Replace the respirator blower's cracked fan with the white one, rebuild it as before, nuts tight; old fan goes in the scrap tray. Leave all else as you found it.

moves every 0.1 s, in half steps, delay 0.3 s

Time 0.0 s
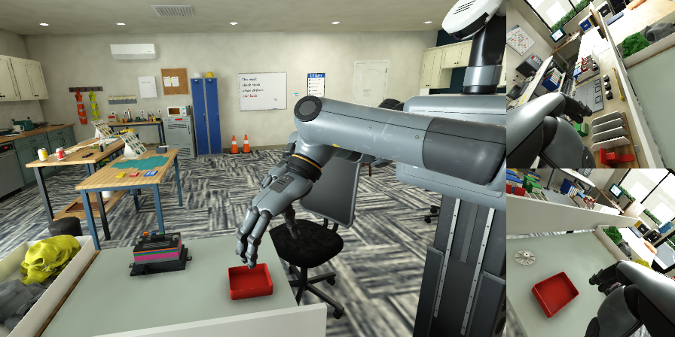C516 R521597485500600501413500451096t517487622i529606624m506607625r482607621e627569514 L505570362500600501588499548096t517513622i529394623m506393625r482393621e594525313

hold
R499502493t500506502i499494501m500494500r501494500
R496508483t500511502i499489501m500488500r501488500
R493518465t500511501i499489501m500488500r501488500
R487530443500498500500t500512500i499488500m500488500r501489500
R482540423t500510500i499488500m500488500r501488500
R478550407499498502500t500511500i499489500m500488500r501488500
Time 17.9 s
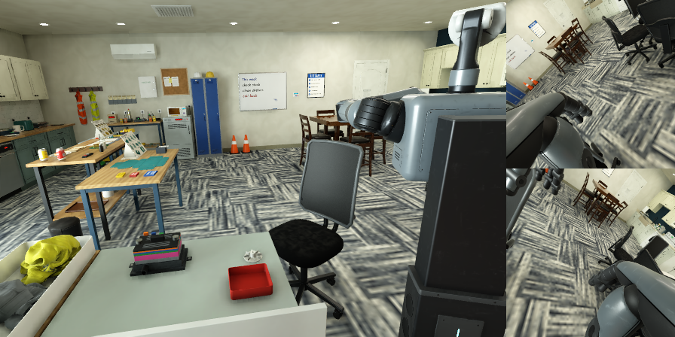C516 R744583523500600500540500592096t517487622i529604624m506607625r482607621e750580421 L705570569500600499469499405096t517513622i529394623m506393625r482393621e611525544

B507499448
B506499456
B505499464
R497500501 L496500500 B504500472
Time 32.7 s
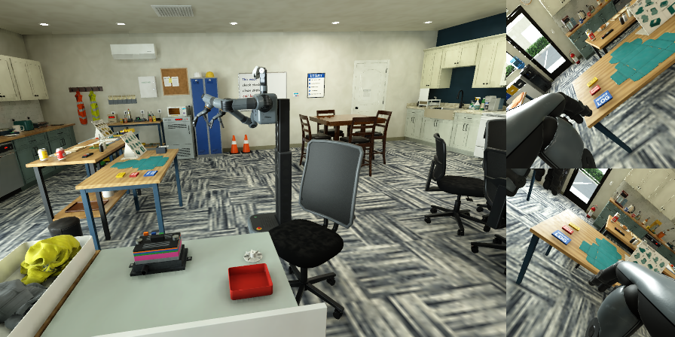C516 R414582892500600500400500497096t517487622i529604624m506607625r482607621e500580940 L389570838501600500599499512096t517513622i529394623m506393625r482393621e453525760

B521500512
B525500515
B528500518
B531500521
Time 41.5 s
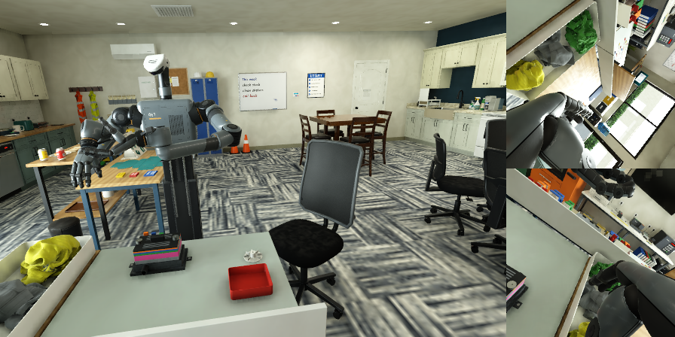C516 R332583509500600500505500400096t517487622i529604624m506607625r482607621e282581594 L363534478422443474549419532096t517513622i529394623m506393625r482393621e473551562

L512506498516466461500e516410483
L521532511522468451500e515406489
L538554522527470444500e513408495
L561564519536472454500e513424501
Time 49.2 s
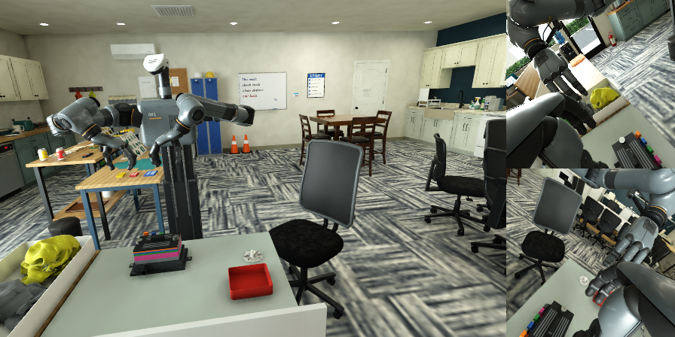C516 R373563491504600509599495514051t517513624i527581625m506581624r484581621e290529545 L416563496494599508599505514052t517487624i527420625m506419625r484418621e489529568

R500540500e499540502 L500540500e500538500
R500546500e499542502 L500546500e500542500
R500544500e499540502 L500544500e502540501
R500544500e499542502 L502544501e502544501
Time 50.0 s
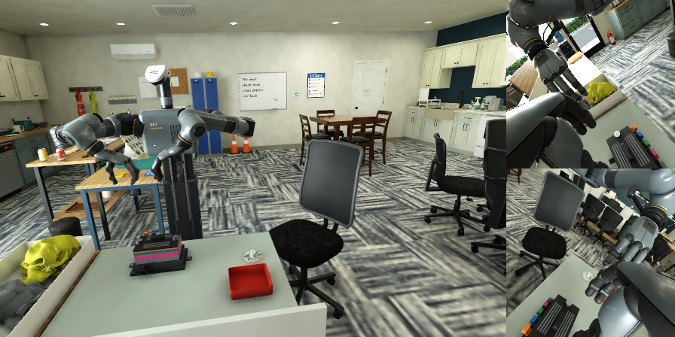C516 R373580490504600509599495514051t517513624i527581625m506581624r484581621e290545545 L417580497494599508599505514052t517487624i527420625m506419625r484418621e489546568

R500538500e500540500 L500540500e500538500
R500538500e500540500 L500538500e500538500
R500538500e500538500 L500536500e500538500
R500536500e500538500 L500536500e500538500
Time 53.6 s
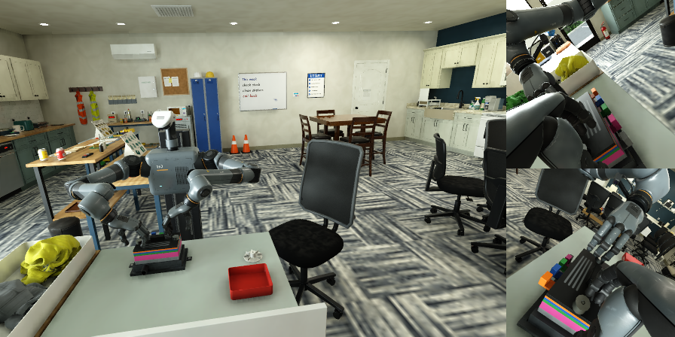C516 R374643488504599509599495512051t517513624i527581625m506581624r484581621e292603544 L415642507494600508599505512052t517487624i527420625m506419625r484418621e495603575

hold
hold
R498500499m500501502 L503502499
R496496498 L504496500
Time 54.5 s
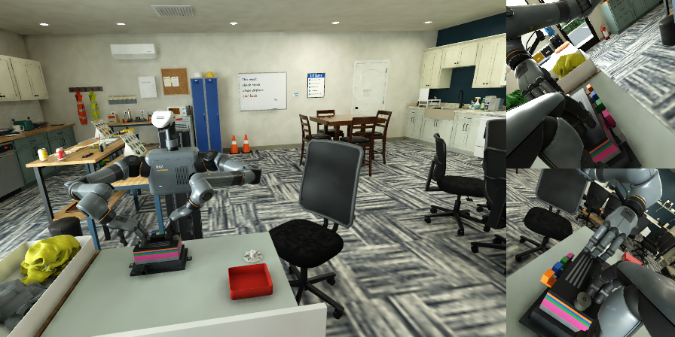C516 R372643488504599509599494512053t517513624i527583625m506582626r484581621e291603545 L417644508494599508599505512052t517487624i527420625m506419625r484415621e495604575

R490502550i499490500 L511500446m500503499r501512499
R490500556i500495500m500491499e464488529 L512500440m500510499
R494502552i500500501m500490498e467488528 L508500445m500511498r500500499
R514500514i500502500m500496499r501492499e501494498 L489498485i499509500r500497500
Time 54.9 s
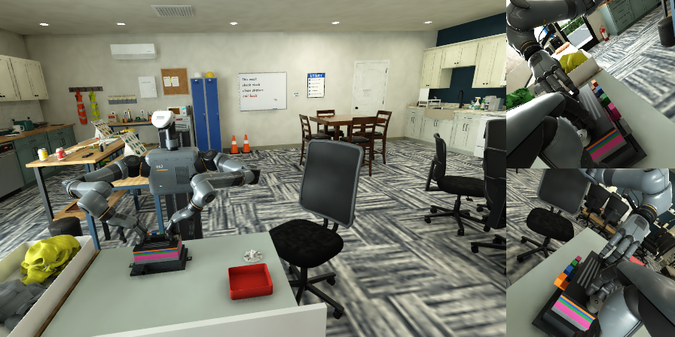C516 R369642494504600509599495512056t517512624i527581625m506589625r484581621e286602548 L420643502493599508599506511056t517488624i527420625m506410626r484418621e494603573

R532496465m500501500r501491499 L468496535i499510500m500500499
R529496423 L473498575i499506500m500498501e539492538
R515502411i500501500 L490504591i500502500m500498501
R491502449r500501500 L514504555i500499500
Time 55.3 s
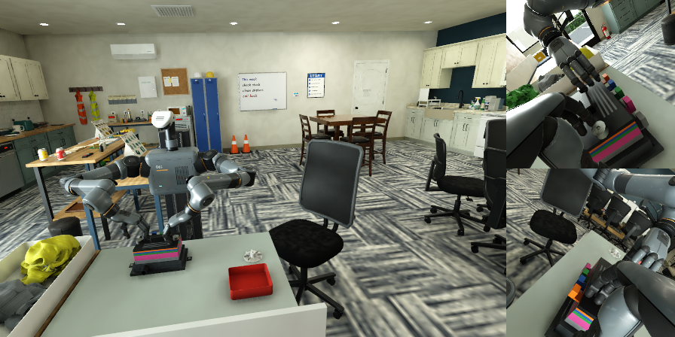C516 R371642500504599509599495512050t517512624i527580625m506579624r484583621e282601552 L418643496494599508599505512052t517488624i527418625m506421624r484420620e488604568

R473502497r500502500 L528500505i500498500
R471500523 L523500475i500498500
R481500535 L518500462
R489502543i499490500 L517500453r501509500
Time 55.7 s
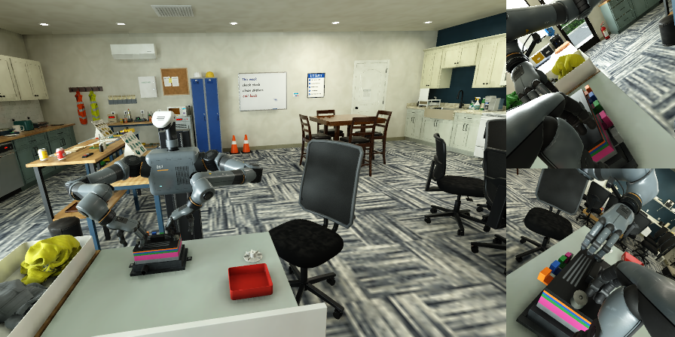C516 R372643486504599510599495512052t517512624i527581625m506581624r485579621e293603544 L418644509494600508599505512051t517488624i526421625m506419625r484415621e497603577

R491502553i499488500 L513500447r501511500
R488502560i499492500m500491500 L514500439m500509499r501509500
R491502553i500499500m500489499 L508500445m500513499r500502500
R514500514i500502500m500495500r501492500e501492498 L489498480i499510500m500508499r500498500
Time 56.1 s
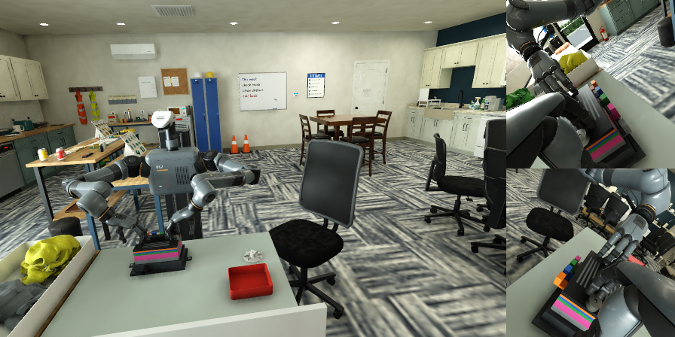C516 R369642494504600509599495512057t517513624i527582625m506590625r484581620e286602548 L420643502493599508599506511057t517488624i527420625m506409626r484417621e494604574

R533496466i500503500m500500499r501491500 L469498524i499511500m500501500
R531494439m500502500r501493500 L478498521i499507500m500498500e507494505
R518498436i500501500r500497500 L494498498i500503500e497494497
R506500459r500501500 Li500499500e497494497
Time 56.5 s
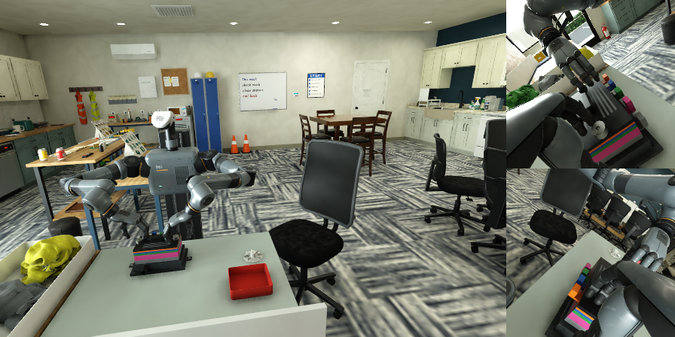C516 R370642499504599509599495512050t517512624i526579625m506579625r484584621e282601552 L418643496494599508599505512052t517488624i527418625m506422624r484420621e488604568

Li500498500
Li500498500
R499498502
Li500499500
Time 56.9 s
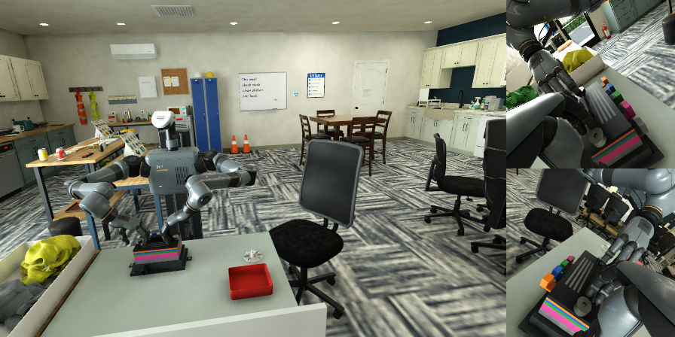C516 R374642489504599510599495512051t517512624i527581625m506581624r484580621e292602544 L416643496494599508599505512051t517488624i526421625m506419624r484419621e489603568

R502502496 L500502506
R501502483 L494504552
R498502473 L494506593
R486502481 L513504573
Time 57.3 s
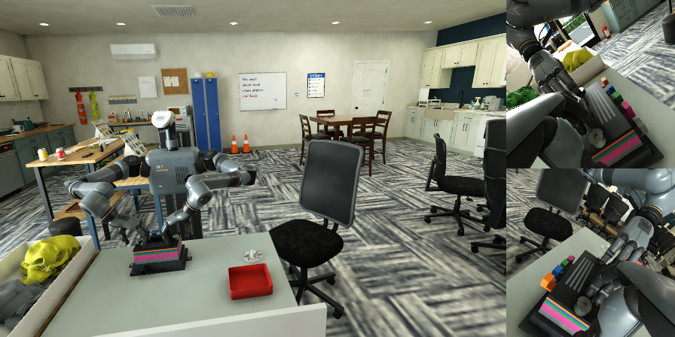C516 R374642489504599509599495512051t517512624i527581625m506581624r484581621e291602544 L416643497494599508599505512052t517488624i527420625m506419624r484419621e489603568

R473500497 L531500524
R470502531 L526500468
R479502567 L519500428
R483504588i499491500 L518498408
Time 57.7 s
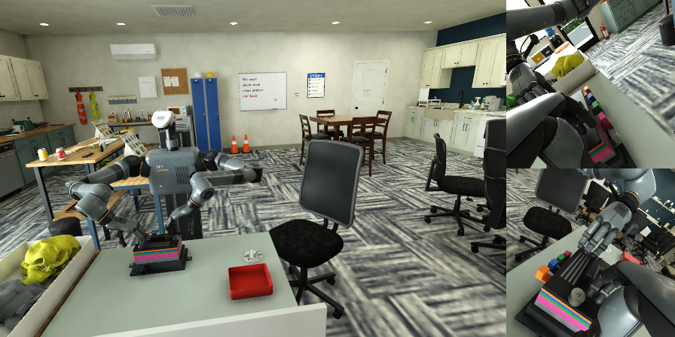C516 R372642485504599509599495512051t517512624i527581625m506581624r484581621e294602543 L418643511494600507599505512052t517488624i527419625m506419624r484417621e497603577

R489504584i499491500e451486540 L516498414r501509500e456494454
R510500532i500498500m500491499 L493498465m500510499r500502500
R531498472m500498500r501491500 L470496525i499511500m500503500
R533498425i500501500r501492500 L470500572i499508500m500501500r500499500
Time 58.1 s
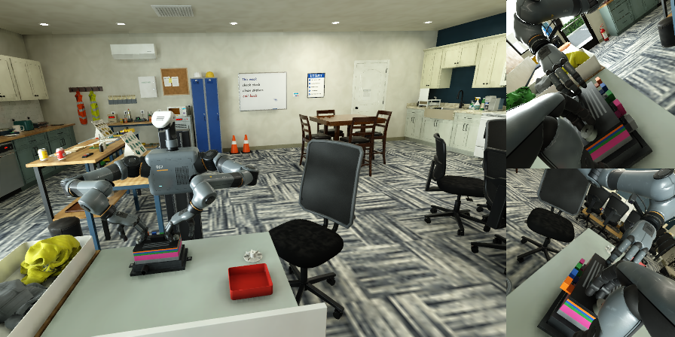C516 R369642498505600508599494512054t517512624i527581625m506585625r484589621e284602550 L420644497493599509599506511058t517488624i527411625m506415625r484418621e491604571

R518502410i500501500r500496500 L489504591i500503500m500499500r500499500
R491504438r500499500 L514504566i500499500
R473502480r500502500 L530500521
R473498530 L526498469e493498491
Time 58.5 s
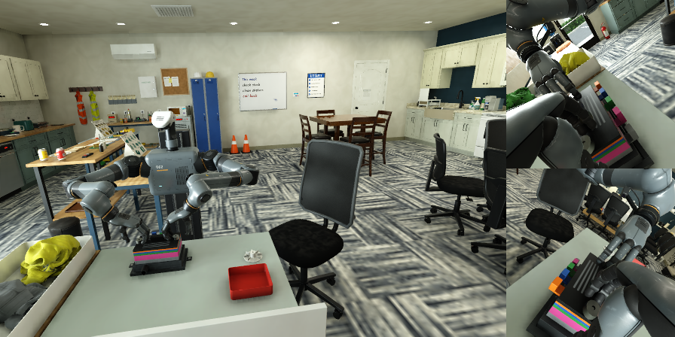C516 R373642490504599510599495512051t517512624i527580625m506581625r484580621e288602547 L415643505494600508599505512051t517488624i526421625m506420625r484420621e492603571

R481500568e443488539 L519498428e467498458
R483504588i499491500e437484548 L519498406r501510500e455498447
R487504583i499491500 L514500413r501510500
R510500534i500498500m500491499 L491498464m500510499r500502500
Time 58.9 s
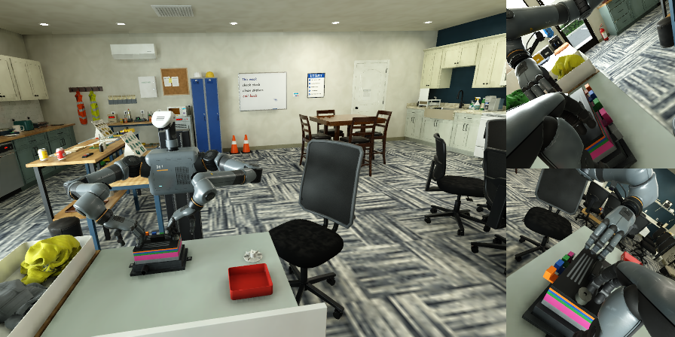C516 R370642489505599509599494512056t517512624i527589625m506581625r484581621e290603545 L419643506493599508599506511052t517488624i527420625m506419625r483409621e497603577

R532498474i500501500m500498500r501491500 L470496525i499511500m500503500
R532498427r501492500 L473500571i499507500m500501500r500498500
R518502410r500496500 L489504591i500502500m500499500
R492504436r500499500 L512504565i500499500
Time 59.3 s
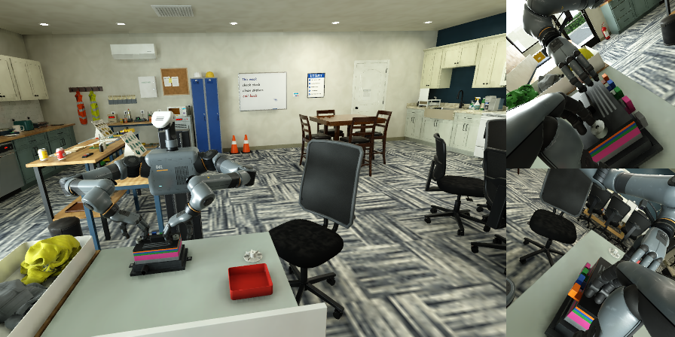C516 R371642498504599509599495512051t517512624i527580625m506580624r484583621e285602550 L417643497494599508599505512052t517488624i527418625m506420624r484420621e489603569

R473502480r500502500 L528500522e522490526
R472498532 L526498469
R480500570e443490539 L518498430r500505500
R483504588i499491500e438482546 L518500408
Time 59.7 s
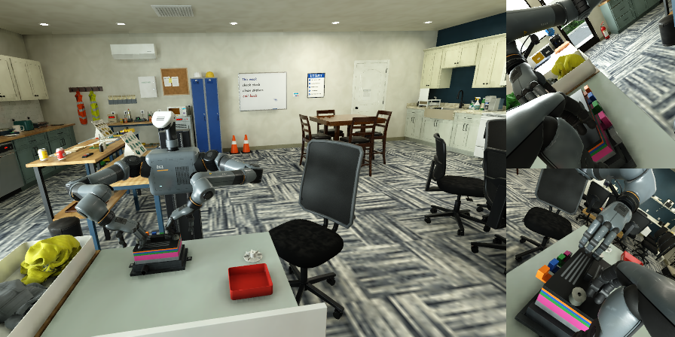C516 R372643485504599510599495512052t517512624i527581625m506581625r485579621e294603543 L418644511494600508599505513052t517488624i527420625m506419624r484416621e497603577

R489504584i499491500m500494499e448488543 L516500414r501510499
R510500532i500498500m500491499e490500509 L491498464m500510499r500502500
R531498472m500498500r501490500e533508472 L469496524i499511500m500503500
R532498427r501492499e561508452 L473500571i499508500m500501500r500498500
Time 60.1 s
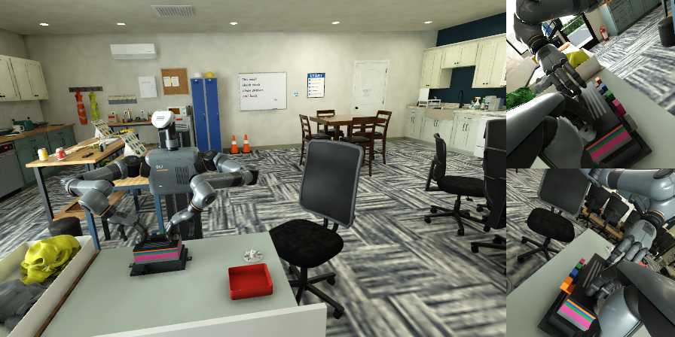C516 R368642500504600509599495512052t517512624i527580625m506583625r484589621e281601552 L420643495493599509599506511058t517488624i528410624m506417625r484419621e489603568

R518502410i500501500m500501500 L490504591i500502500
R493502439r500501500 L512504565i500499500
R473500482 L528500520
R470500531 L526498469
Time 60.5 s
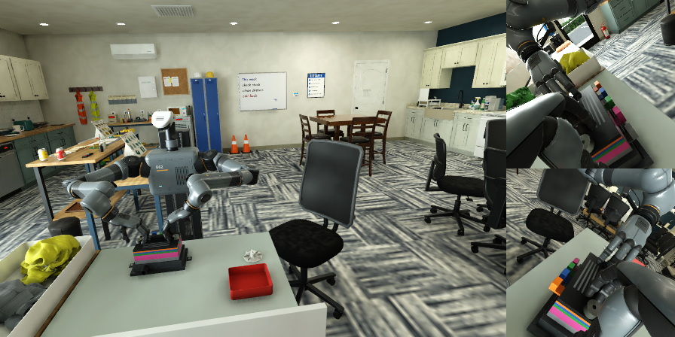C516 R373642487504599510599495512051t517512624i527580625m506581625r485579620e292602544 L416644507494600508599505512051t517488624i526421625m506420624r484419621e495603575

R481502568 L518498430r500505500
R483504588i499491500 L519498406r501510500e453500446
R489504584i499491500 L515498411r501511500e452492448
R510500532i500498500m500491499 L491498464m500511499r500503500
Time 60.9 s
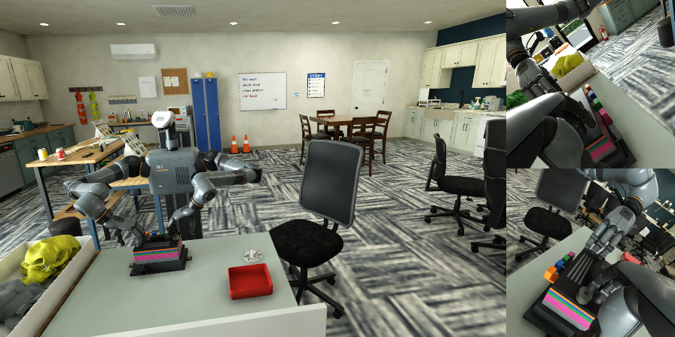C516 R370642489505599509599494512056t517512624i527590624m506582625r484581621e290602545 L419644506493599508599506511052t517488624i527420624m506419624r483409621e497603577

R533496472m500497500r501490500 L470498525i499511501m500503500r500499500
R532498427i500501500m500499500r501492500 L472500573i499507500m500500501r500498500
R518502410i500501500m500501500e564504455 L489504591i500503500m500499500
R495504438r500500499 L508504564i500499500
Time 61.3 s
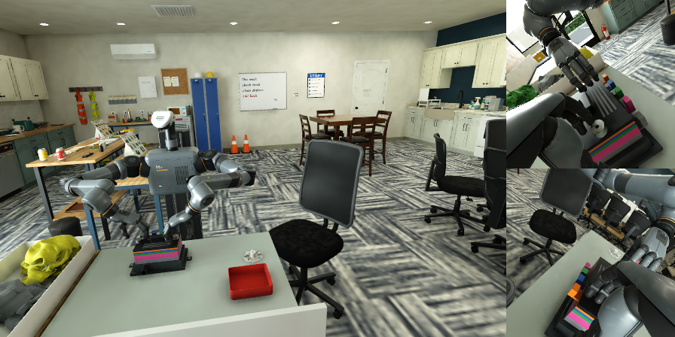C516 R370642499504599509599495512051t517512624i527579625m506581624r484585621e282601552 L418643496494599508599505512053t517488624i527417625m506420624r485421621e488603568

R479500483r500502500 L521500522
R476500531 L521498470
R481500568 L516498431e468500461
R484502586 L516500409r501508500e453498446
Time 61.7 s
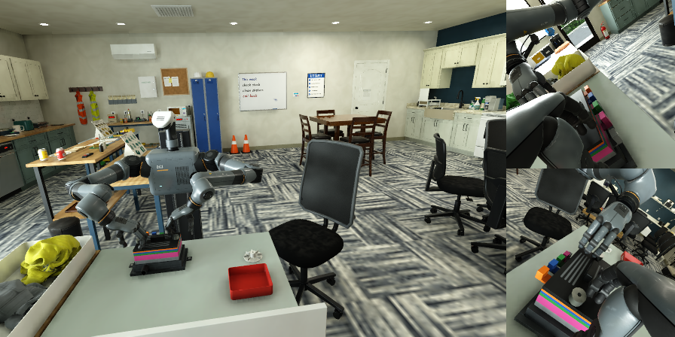C516 R372643485504599510599495512052t517512624i527580625m506581624r485579621e294603543 L418644510494600507599505513051t517488624i527420625m506419625r484417621e497603577

R490502582i499494500 L514500415r501507500e454498453
R509500532i500499500m500493499 L491498468m500507500r500501500
R527496472m500498500r501493500 L473496528i499508500m500502500
R529498425r500495499 L476500574
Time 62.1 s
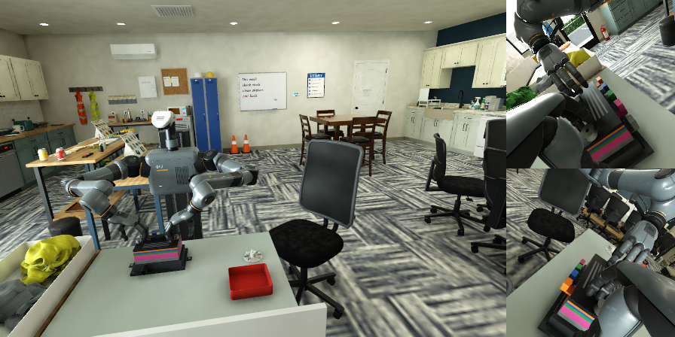C516 R369642498504600509599495512053t517512624i527581625m506584625r484587621e284602550 L419644497493599509599506511057t517488624i527412625m506416625r484419621e491603571

R516504409 L490504591i500501500m500499500
R495504438r500501500 L508504564m500499500
R480500481 L522500520i500499500
R476498531e465490522 L521498470e491494485
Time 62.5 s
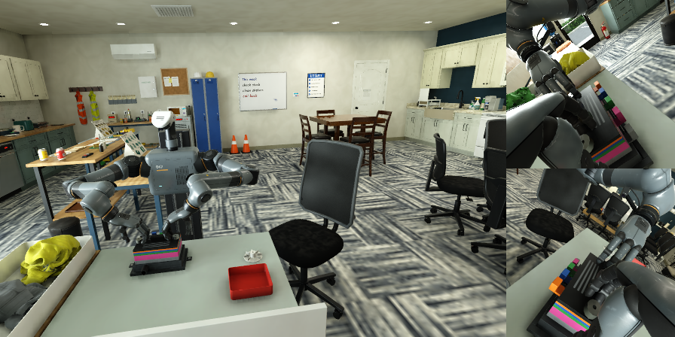C516 R373642490504599510599495512052t517512624i527581625m506581624r484580621e288603547 L416643505494600508599505512051t517488624i527420625m506420625r484419621e492603572

R483500569e444486537 L514498428
R488504588 L514498402r501507500
R497506592i499493500 L508500408r501508499
R511498548i500498500m500494499r500498500 L489496454m500507499r500502500
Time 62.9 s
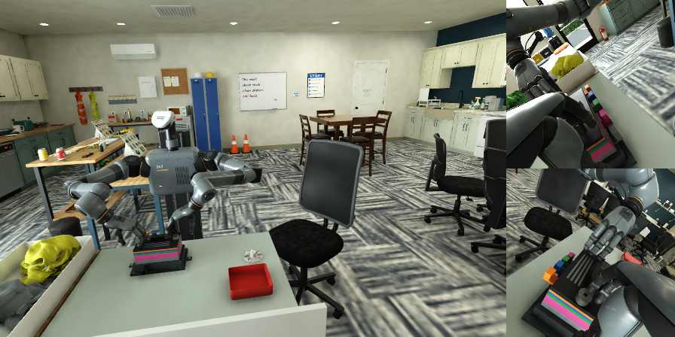C516 R370642490504599509599494512055t517512624i527587625m506581625r484581621e291603545 L419643506493599508599506511052t517488624i527419625m506419625r484411621e496603577

R526494494m500499500 L473494502i499506500m500502500r500499500
R527494444 L480496518i500502500
R518498419 L497500514
R508502443
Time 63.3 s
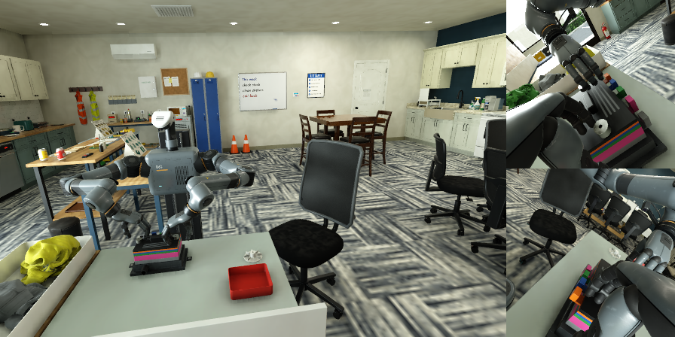C516 R372642500504600509599495512051t517512624i527580625m506580624r484581621e283601550 L416643494494599508599505512052t517488624i527419625m506419624r484420621e487603567

R501502481 L501500503i500499500
hold
hold
hold
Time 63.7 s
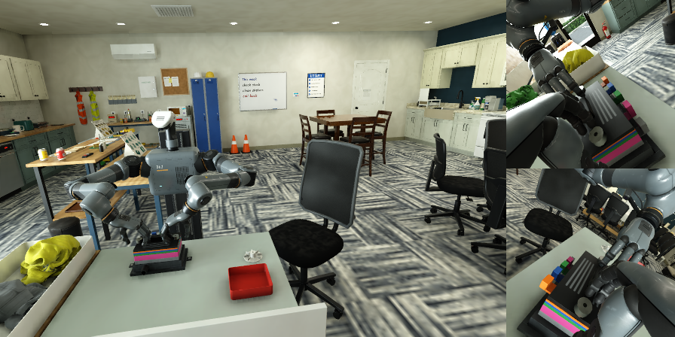C516 R374642489504599510599495512051t517512624i527580625m506581625r484581621e292603544 L416643496494599508599505512052t517488624i527420625m506419625r484419621e489603568

hold
L499500497
hold
L500500500
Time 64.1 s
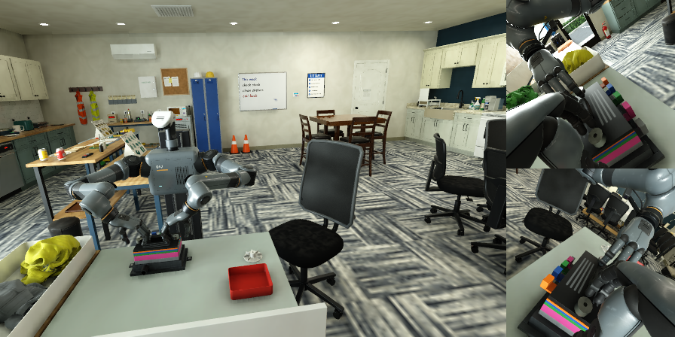C516 R374642489504599509599495512051t517512624i527580625m506581625r484581621e292603544 L416643496494599508599505512052t517488624i527419625m506419625r484419621e489603568

hold
hold
hold
R503498503497510501500t500505500i499494500m500494500r501494500 L497498503496510498500t500495500i499505500m500506500r501506500
R505498509494520504500t500511500i499489500m500489500r501489500e477486514 L492498508495520496500t500489500i499511500m500511500r501511500
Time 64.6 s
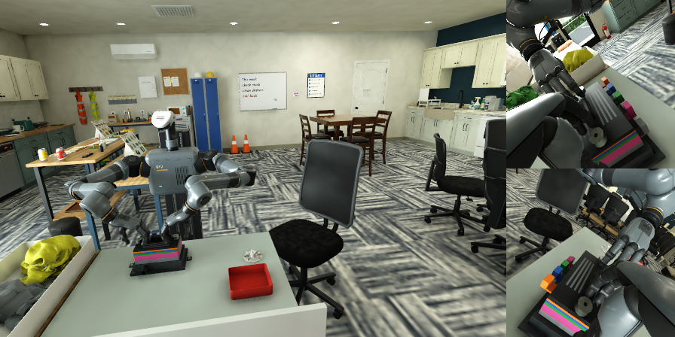C516 R374642489504599509599495512051t517512624i527580625m506581625r484581621e292603545 L416643496494599508599505512052t517488624i527419625m506419625r484419621e488604568

R504500510491526505500t500511500i499488500m500488500r501488500e474480515 L491498511493524495500t500489500i499512500m500512500r501512500
R506498511491526505500t500511500i499488500m500488500r501488500 L491500511492526494500t500489500i499513500m500512500r501512500
R506500511492524503500t500510500i499489500m500489500r501489500 L492500510492524494500t500489500i499509500m500511500r501511500
R505500509492522503500t500510500i500501500m500495500r501494500 L494498508493522495500t500490500i500499500m500506500r500505500
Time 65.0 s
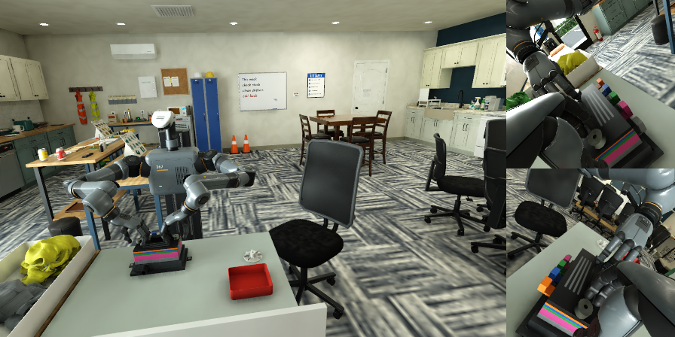C516 R375642490502600505600498500034t517521624i526571625m506571625r485572621e288601547 L415643497497600505600503500035t517479624i526428625m506429625r485428621e487603566

R503500508495514502500t500504500m500495500r500495500 Lt500496499i500497499m500501499r500505500
Rt500502499i500495499m500499500r500494500 L499500502498504499500i500504499m500502499r500504500
Rt501506497i499490498m500497498 Lt500493498i499509499m500504499r501506500
Rt502511496i499488498m500497498 Lt501487497i499512498m500506499
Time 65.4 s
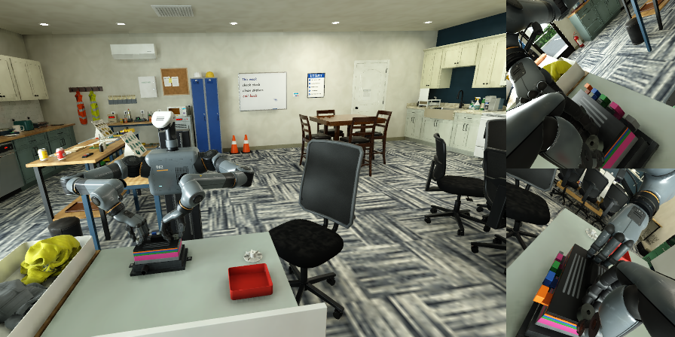C516 R376642492500600500599500485020t517528624i525566625m506563625r486562621e285599549 L414643499500600500599500485020t517471624i525432625m506437625r486437621e485603565

Rt502510497i499493498 Lt501486496m500505498
R500498500t502512497 Lt501489497i499507498m500504498
Rt502509498
R500498500500498500500 L499498502500498500500
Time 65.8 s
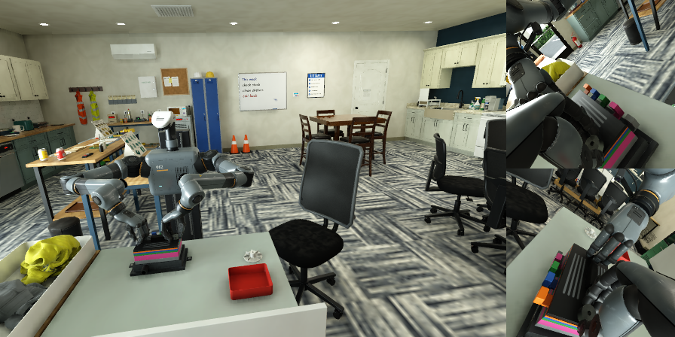C516 R376642492500600500599500484017t516528623i525563625m506562624r487557621e284599550 L414643499500600500599500485017t517470624i525436625m506438625r487443621e485603565

R500498500500484500500 L499498502500484500500e513490510
R500496500500468500500 L499496502500470500500
R499494502500462500500 L499496502500462500500
R499494502500462500500t500510497 L500496500499460502500t502488497
R500494500500462500500t499512497i499493498m500497499 L499494502499462502500t504486496i499508497m500505498
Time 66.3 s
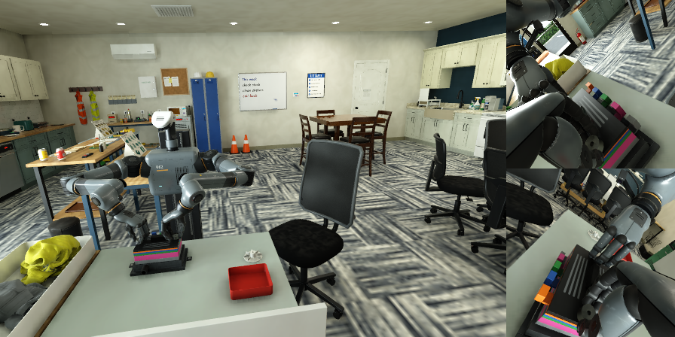C516 R376642492500600500600500493017t518528623i525563625m506562624r487557621e285599549 L414643499500600500600500493017t516470624i525436625m506437625r487443621e486603566

R498494499499462502500t499513496i499492498 L501494503500462500500t504488497i499507498m500504499
R498496499499462502500t500513496m500495498 L499494502500462500500t505486496i499508498
R498498499500464500500m500494498 L500492500499464502500t505485496i499509498m500505499
R500494500502478501500t501508498i500495498m500495498 L499494502500478500500t503484495i499510497
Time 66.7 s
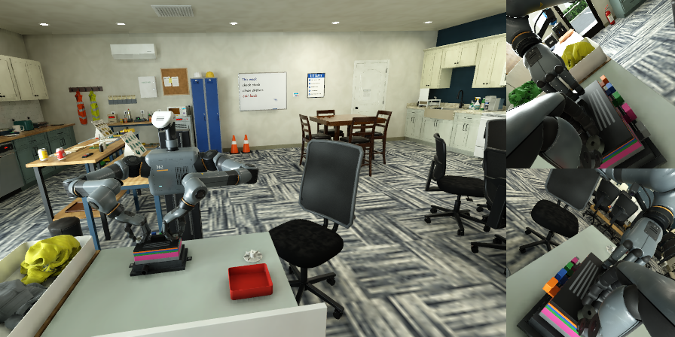C516 R376641492501600500598499522017t517529623i525562624m506563625r487557621e290601545 L414643499500600500598500522017t515470623i525436625m506438624r487443621e491602570

R500492500 L499492502i499511497
R498488499 L499488502t502488496i499510497m500503498
R497486501 L499486502t502490498i499509498m500502499
R499490502
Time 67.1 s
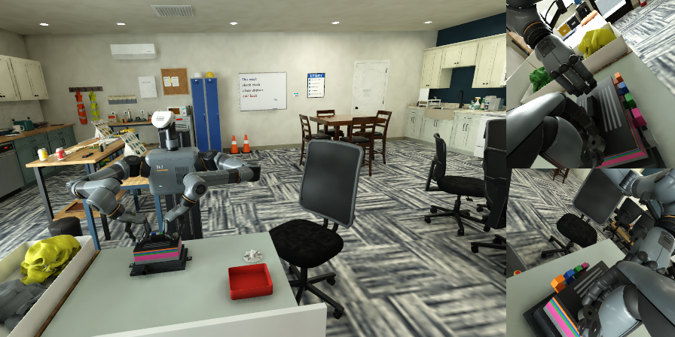C516 R376640492500600500591500542017t517529623i525562624m506563625r487557621e296602542 L414641499500600500591500542016t517469623i525435625m506439625r487443621e495600574

hold
Lt502489497
hold
hold
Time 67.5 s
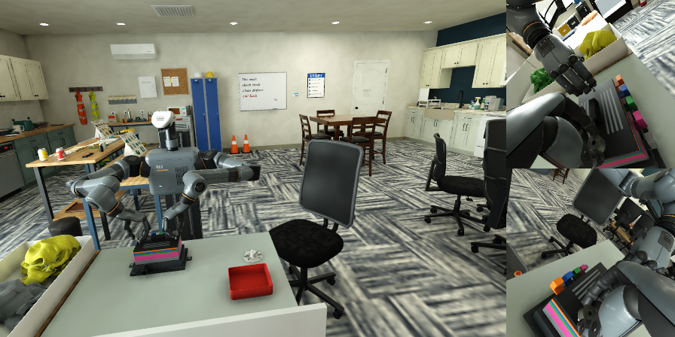C516 R376638492500600500591500542017t517529623i525562624m506563625r487557621e296601542 L413639499500600500591500542016t517470624i525435625m506439625r487443621e494599574

L500498500
hold
R499498502
hold
hold
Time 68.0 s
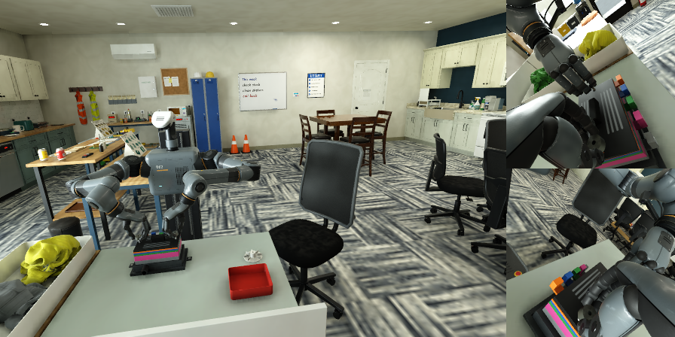C516 R376638492500600501591500541017t517529623i525562624m506563625r487557621e296601542 L414639499500600500591500542016t517470624i525435625m506438625r487443621e494599574

hold
R506500490 L498500490
R515500480 L495500476
R521500470 L494500463
R521504465 L493502460
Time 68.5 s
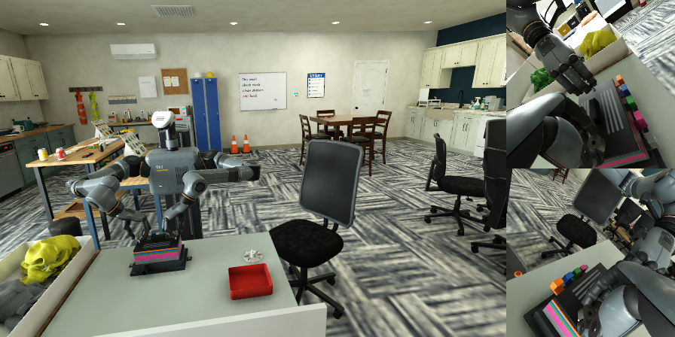C516 R376638492500600501591500541017t517529623i525562624m506563625r487557621e296601542 L414639499500600500591500542016t517470624i525435625m506438625r487443621e494599573

R514510477 L496510472
R506518492e508500497 L498518488e493504495
R502520501 L498520499e500500500
R501516503498500499500 L499518502
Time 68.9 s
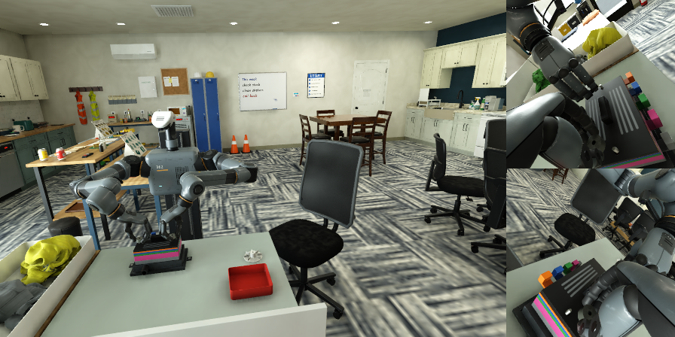C516 R380639485500600501591500541017t517529623i525562624m506563625r487557621e304601538 L412640491500600501591499542016t517470624i525435625m506438625r487443621e489600568

R500512500 L502510501
R500504500
L500502500
hold
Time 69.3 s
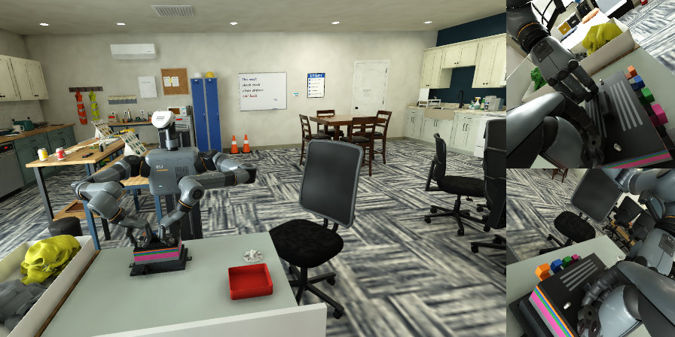C516 R380642485500600500591500541017t517529623i525562624m506563625r487557621e304602538 L412643490500600500591500542016t517470624i525435625m506438625r487443621e489601568

Rt500506499i500496500m500496499 Lt501493498i499507498m500501500
Rt500502500i500499500m500499500 Lt500497499i500502499
R500498500t500499500i500501500m500501500r500501500 L500500500t500501500i500499500m500499500r500499500
Rt500499500r500502500 Lt500501500i500498500m500498500r500498500
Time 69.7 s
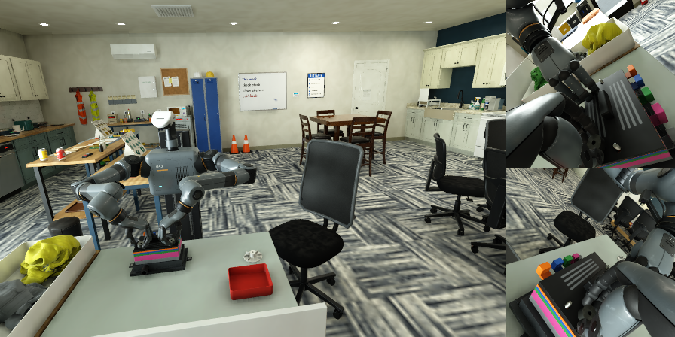C516 R380643485500600500591500541017t517529623i525562624m506563625r487557621e304602538 L412644490500600500591500542016t517470624i525435625m506438625r487443621e489601568

Rt500499500i500502500m500502500r500503500 Lt500501500i500498500m500497500r500497500
Rt500498500i500503500m500503500r500503500 Lt500502500i500498500m500497500r500497500
Rt500494500i501506500m500507500r499507500 Lt500505500i500495500m500494500r499493500
Rt500493500i501508500m500508500r499511500 Lt500509500i501492500m500490500r499488500
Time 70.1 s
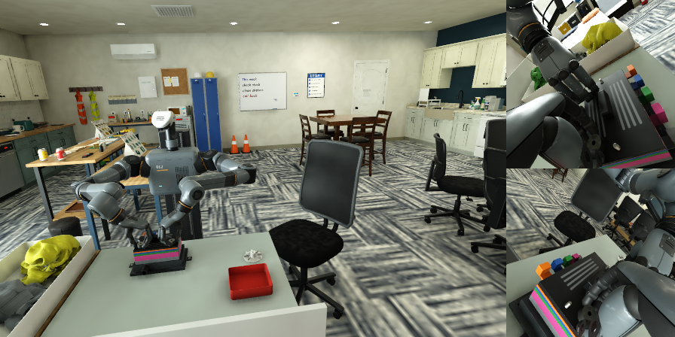C516 R380643485500600500591500541021t517527623i525564624m506564625r486558621e304602538 L412644490500600500591500542020t517472624i525433625m506437625r486442621e489601568

Rt500495500i501507500r499512500 Lt500507500i501494500m500492500r499488500
Ri501507500r499510500 Lr499491500
Ri501507501 Li500500499
Ri501507501r500502500
